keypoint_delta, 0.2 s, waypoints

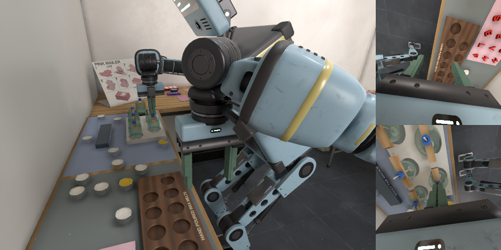R -162 303 869, 0 100 0, 96 -1 27, 1. L 36 245 321, 0 100 0, -96 0 -27, 70. Base. Camera 408, -1 40 92, 100 2 0

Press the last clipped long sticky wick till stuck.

R500501500505500501496500499 L500500500
